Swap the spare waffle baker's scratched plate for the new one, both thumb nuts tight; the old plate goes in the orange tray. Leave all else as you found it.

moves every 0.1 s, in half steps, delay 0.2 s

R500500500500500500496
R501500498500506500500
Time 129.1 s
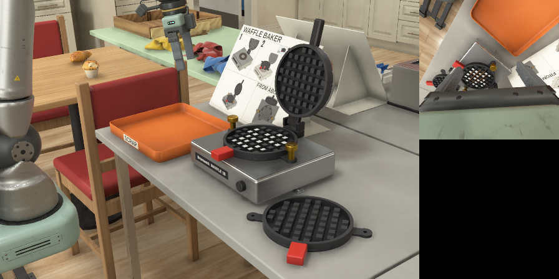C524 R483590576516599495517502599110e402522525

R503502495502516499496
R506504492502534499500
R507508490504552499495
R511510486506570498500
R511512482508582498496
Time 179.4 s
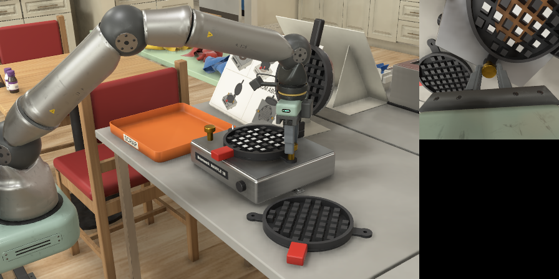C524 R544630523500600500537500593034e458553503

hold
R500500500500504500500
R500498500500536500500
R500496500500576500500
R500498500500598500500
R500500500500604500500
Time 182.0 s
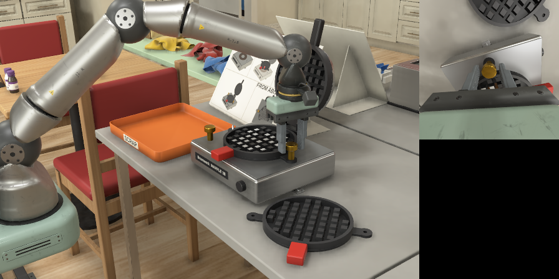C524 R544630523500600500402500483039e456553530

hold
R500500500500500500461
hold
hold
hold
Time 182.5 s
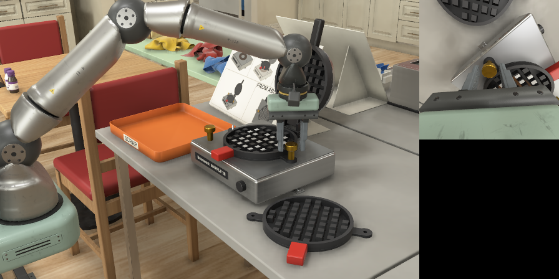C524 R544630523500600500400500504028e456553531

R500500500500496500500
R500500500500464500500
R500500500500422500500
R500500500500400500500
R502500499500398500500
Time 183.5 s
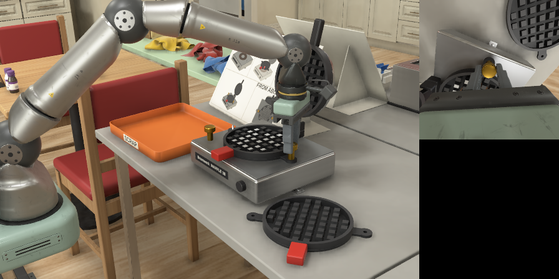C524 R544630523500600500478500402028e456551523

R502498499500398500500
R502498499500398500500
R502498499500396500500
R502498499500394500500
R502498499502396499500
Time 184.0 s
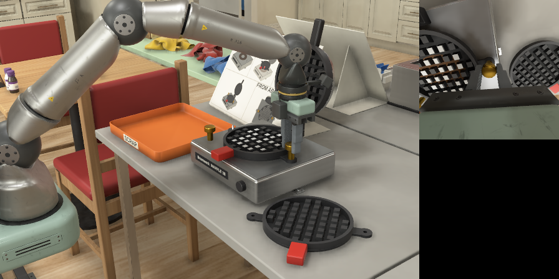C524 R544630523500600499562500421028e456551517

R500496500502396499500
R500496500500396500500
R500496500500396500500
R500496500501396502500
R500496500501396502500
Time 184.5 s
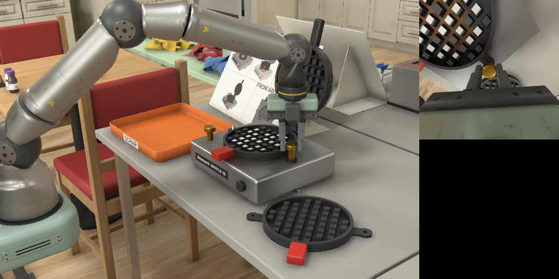C524 R544630523500600500600500509028e457551511

R500496500500398500500
R500496500500398500500
R500496500500398500500
R500496500500430500500
hold
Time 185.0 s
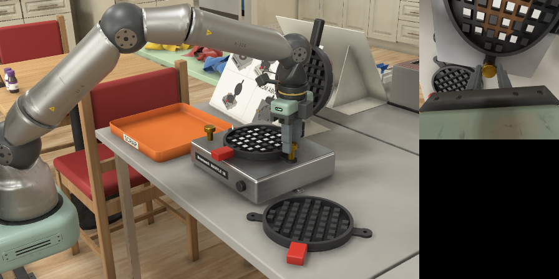C524 R544630523500600500542500591028e457552504

R500496500500496500500
hold
R500500500
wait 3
R500500500500500500511
hold
hold
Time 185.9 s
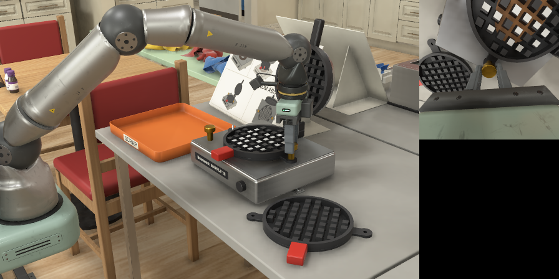C524 R544630523500600500537500593037e458552504

R500500500500528500500
R500498500500570500500
R501496502500596500500
R500498500500604500500
R500500500500604500500
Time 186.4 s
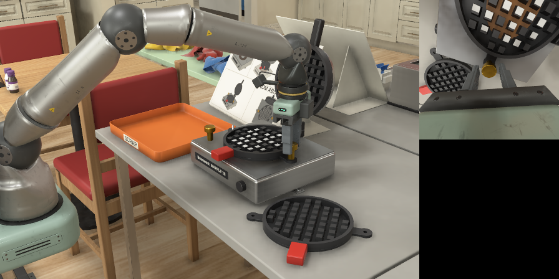C524 R544630523500600500574500567039e457552507

R500500500500604500500
R500500500500602500500
R500500500500602500500
R500500500500604500500
R500500500500604500500
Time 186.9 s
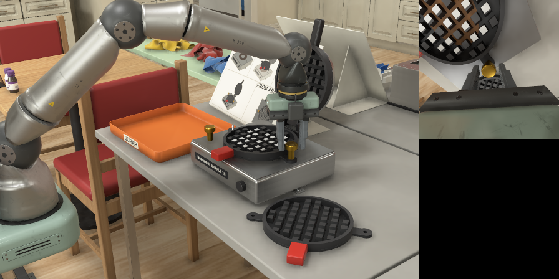C524 R544630523500600500597500476039e456551513

R500502500500604500500
R500502500500604500500
R500500500500604500500
R500500500500604500500
R500500500500604500500
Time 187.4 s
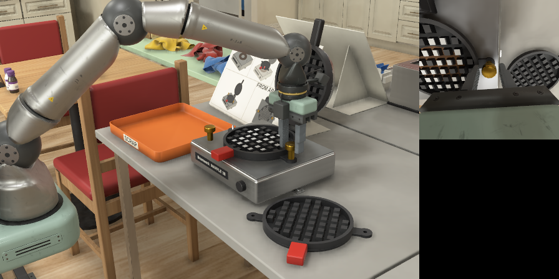C524 R544630523500600500541500409039e456550519

R500500500500604500500
R500500500500602500500
R500502500500602500500
R500502500500604500500
R500502500500604500500
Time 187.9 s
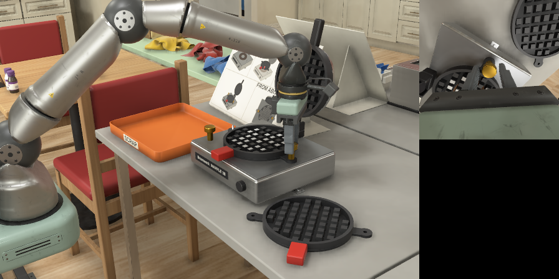C524 R544630523500600500439500421039e456551526

R500500500500604500500
R500500500500604500500
R500500500500576500500
R500500500500534500500
hold
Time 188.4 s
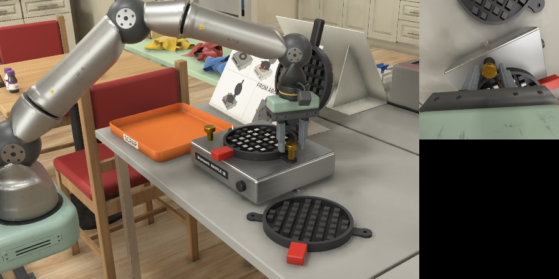C524 R544630523500600500400500500039e456553531

R500500500500500500461
hold
hold
hold
hold
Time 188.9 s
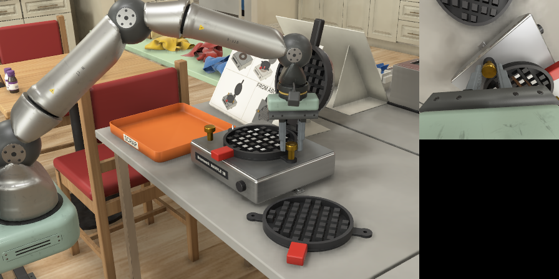C524 R544630523500600500400500504028e456553532

R500500500500472500500
R500500500500428500500
R500500500500404500500
R500500500500398500500
R500500500502396499500
R500498500502396499500
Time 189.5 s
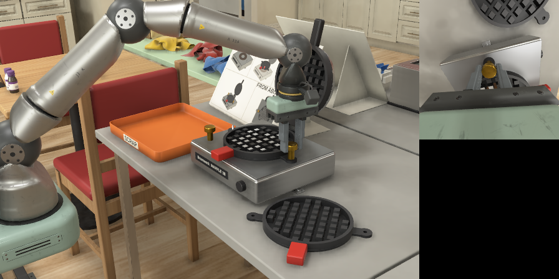C524 R544630523500600500424500435028e456552528

R500498500500396500500
R500498500500396500500
R500498500500396500500
R500498500500396500500
R500498500500396500500
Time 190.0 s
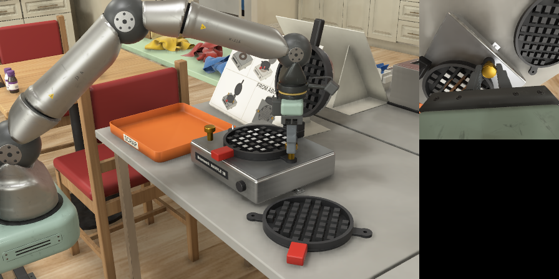C524 R544630523500600499513499401028e456551521

R500498500500396500500
R500498500501396502500
R500498500501396502500
R500498500502396499500
R500496500502396499500
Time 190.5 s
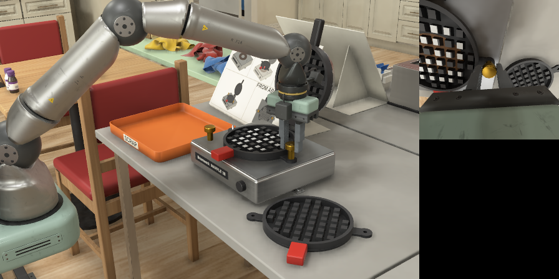C524 R544630523500600499585500448028e456551515

R500496500501396502500
R500496500501398502500
R500496500500398500500
R500496500500396500500
R500496500500396500500
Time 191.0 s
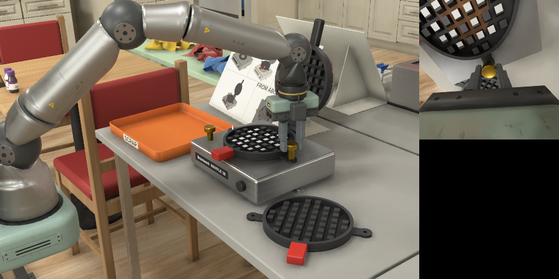C524 R544630523500600500586500551028e457551509

R500496500500396500500
R500496500500424500500
R500496500500466500500
hold
hold
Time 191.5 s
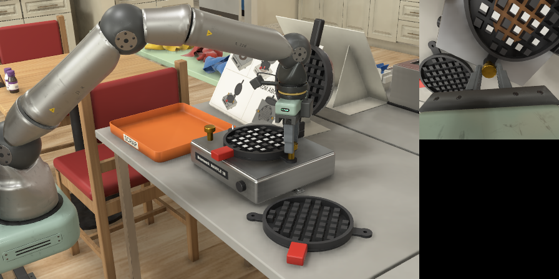C524 R544630523500600500537500593028e457552504

R500500500
hold
hold
hold
R500500500500500500511
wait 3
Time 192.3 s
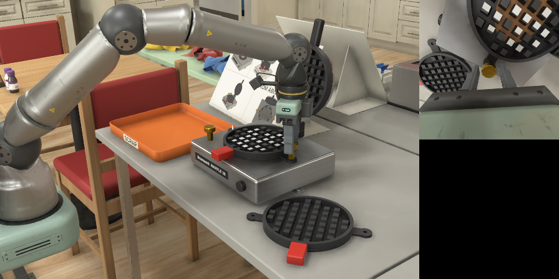C524 R544630523500600500537500593039e457552504

R500500500500504500500
R500498500500540500500
R500496500500582500500
R500498500500600500500
R500500500500604500500
R500500500500604500500
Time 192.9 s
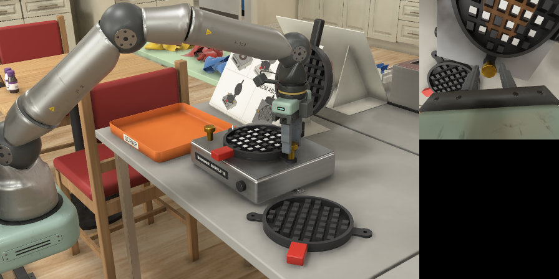C524 R544629523500600500578500563039e457551507

R500500500500604500500
R500500500500604500500
R500500500500602500500
R500500500500602500500
R500502500500604500500
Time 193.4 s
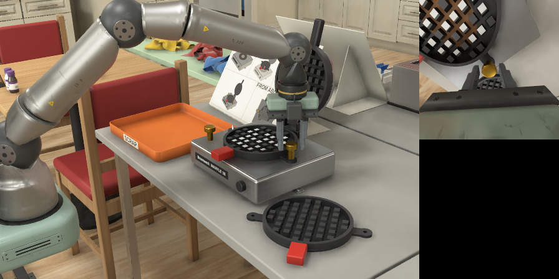C524 R544630523500600500598500479039e456550514

R500500500500604500500
R500500500500604500500
R500500500500604500500
R500502500500604500500
R500502500500604500500
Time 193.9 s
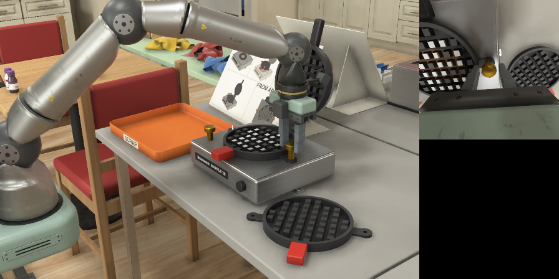C524 R544630523500600500527500404039e456550520

R500500500500604500500
R500500500500602500500
R500500500500602500500
R500502500500604500500
R500502500500604500500
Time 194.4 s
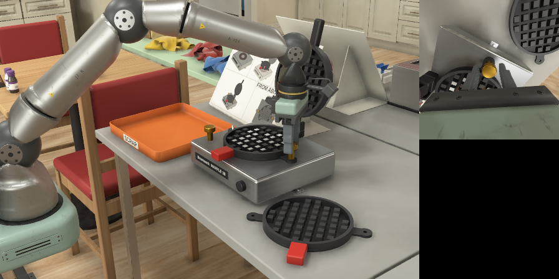C524 R544630523500600500434500425039e456551526

R500500500500604500500
R500500500500600500500
R500500500500564500500
R502500499500522500500
hold
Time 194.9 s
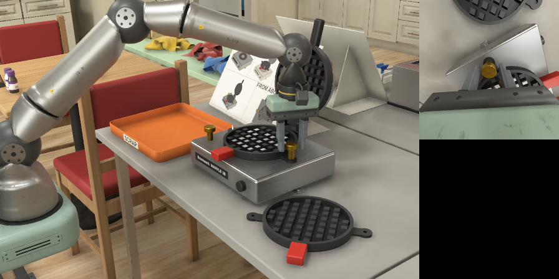C524 R544630523500600500400500502039e456553532

R500500500500500500461
hold
hold
hold
R500500500500494500500
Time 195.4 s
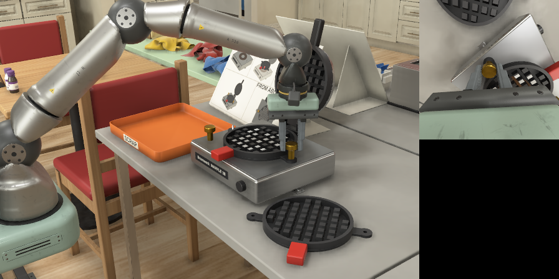C524 R544630523500600500400500504028e456553532

R500500500500460500500
R500500500500420500500
R500500500500400500500
R500500500500396500500
R500498500500396500500
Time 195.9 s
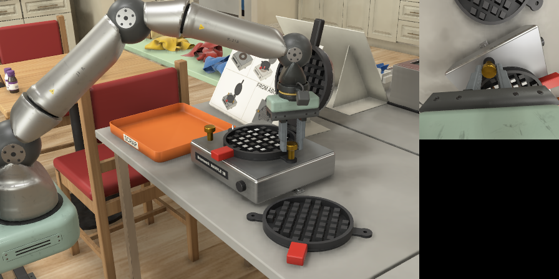C524 R544630523500600500411500455028e456552529

R500498500502396499500
R500498500502396499500
R500498500500396500500
R500498500500396500500
R500498500500396500500
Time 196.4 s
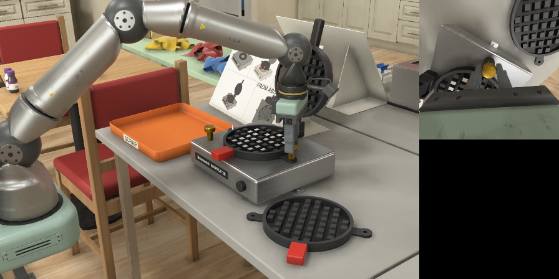C524 R544630523500600500480500402028e456551522

R500498500500396500500
R500498500501398502500
R500498500501396502500
R500498500500396500500
R500496500502396499500
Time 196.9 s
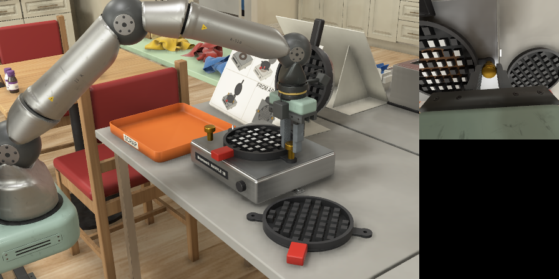C524 R544630523500600499577500437028e456551516

R500496500502396501500
R500496500500396500500
R500496500500396500500
R500496500500398500500
R500496500500396500500
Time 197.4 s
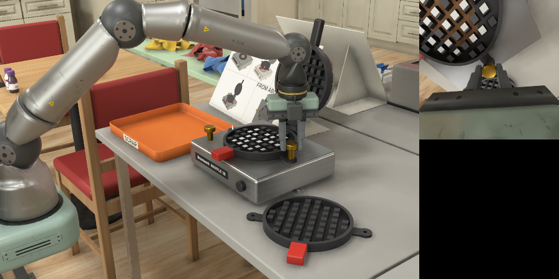C524 R544630523500600500598500521028e457551510

R502496499500396500500
R502496499500402500500
R502496499500436500500
R502496499500476500500
hold
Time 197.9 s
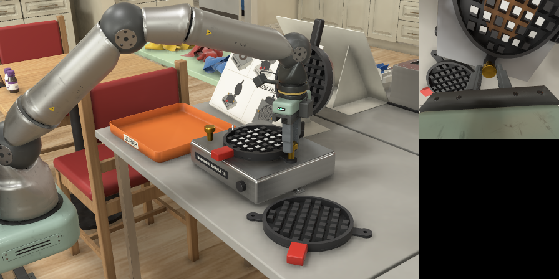C524 R544630523500600500542500591028e457552504

hold
R500500500500500500500
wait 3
R500500500500502500511
hold
R500500500500500500500
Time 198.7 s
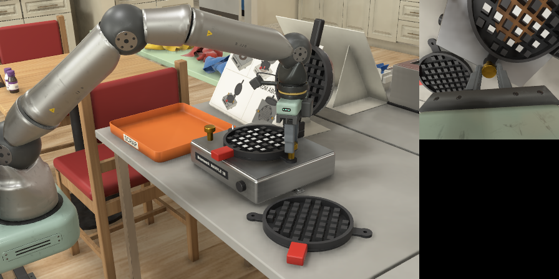C524 R544630523500600500537500593028e457552504

hold
R500500500500514500500
R500498500500554500500
R500496500500588500500
R500498500500602500500
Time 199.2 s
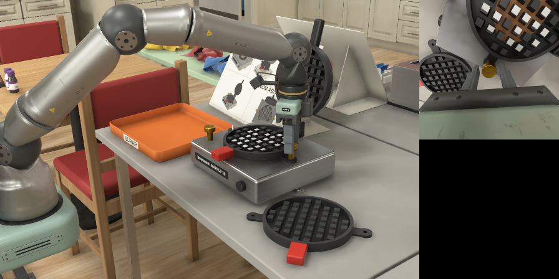C524 R544630523500600500546500589039e457552505

R500500500500604500500
R500500500500604500500
R500500500500604500500
R500502500500604500500
R500500500500602500500
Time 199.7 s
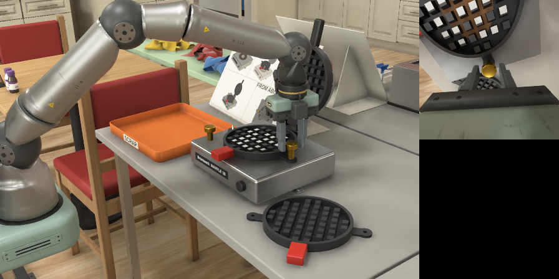C524 R544629523500600500599500512039e456550512

R500500500500602500500
R500500500501604502500
R500502500501604502500
R500502500498604501500
R500500500498604501500
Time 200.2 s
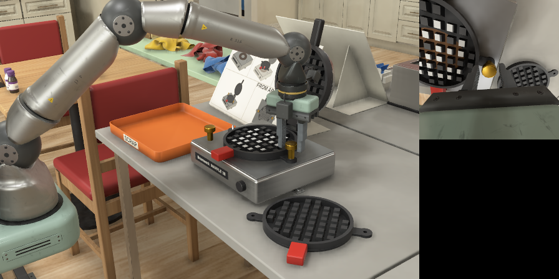C524 R544630523500600500557500418039e456550518

R500500500500604500500
R500500500500604500500
R500500500500604500500
R500500500500602500500
R500500500500602500500
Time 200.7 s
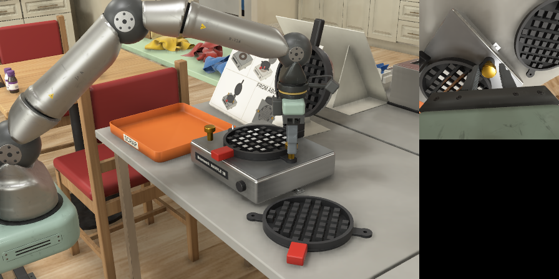C524 R544630523500600500471500404039e456551524

R500502500500604500500
R500502500500604500500
R500500500500604500500
R500500500500590500500
R500500500499550498500
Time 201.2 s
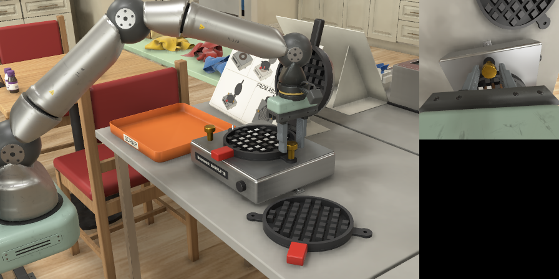C524 R544630523500600500404500471039e456553530

hold
R500500500500502500500
R500500500501500502461
hold
hold
